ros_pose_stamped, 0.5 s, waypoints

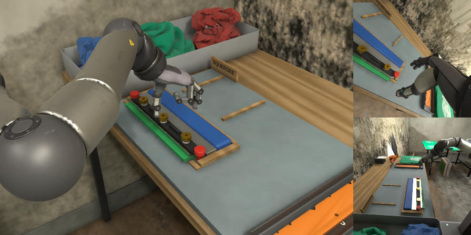R 422 -227 177, 0 0 -100, 99 -17 0, 70, tips 12 -3 104, 20 81 105, 5 80 105, -8 34 55. Base. Camera 85 -756 582, 44 69 -57, 83 -55 -3
pose: {position: {x: 0.4217, y: -0.2272, z: 0.1770}, orientation: {x: 0.764, y: 0.646, z: 0.002, w: 0.001}}
gripper: {position: 0.0704}
thumb: {thumb_x: 0.0124, thumb_y: -0.0025, thumb_z: 0.1043}
index: {index_x: 0.0201, index_y: 0.0806, index_z: 0.1051}
middle: {middle_x: 0.0051, middle_y: 0.0804, middle_z: 0.1052}
ring: {ring_x: -0.0083, ring_y: 0.0339, ring_z: 0.0552}
base: {forward: 0.0000, left: 0.0000, turn_left: 0.000}

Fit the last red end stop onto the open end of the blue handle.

pose: {position: {x: 0.4199, y: -0.2270, z: 0.1786}, orientation: {x: 0.766, y: 0.643, z: -0.001, w: -0.001}}
gripper: {position: 0.0703}
thumb: {thumb_x: 0.0125, thumb_y: -0.0027, thumb_z: 0.1041}
index: {index_x: 0.0199, index_y: 0.0804, index_z: 0.1048}
middle: {middle_x: 0.0051, middle_y: 0.0806, middle_z: 0.1051}
ring: {ring_x: -0.0083, ring_y: 0.0338, ring_z: 0.0547}
base: {forward: 0.0000, left: 0.0001, turn_left: 0.000}
